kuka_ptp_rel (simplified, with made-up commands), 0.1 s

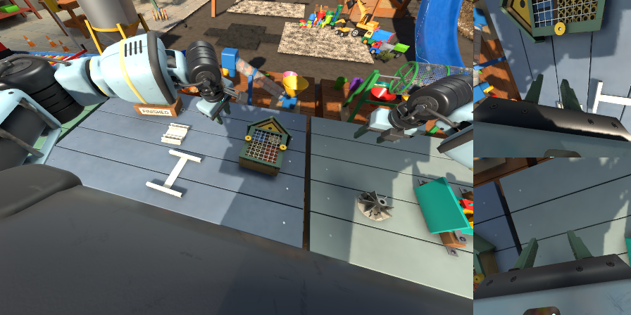R joints 103 47 -75 88 -114 79 43, 635 -312 138, 35 -3 -94, -6 -100 1, 59. L joints 114 39 -88 102 -109 80 -47, 580 173 162, 34 -4 -94, -87 36 -33, 35. Torso joints 399. Base. Head 15 56. Camera 185 19 531, 54 15 -83, 26 -97 0

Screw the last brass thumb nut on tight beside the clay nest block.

END
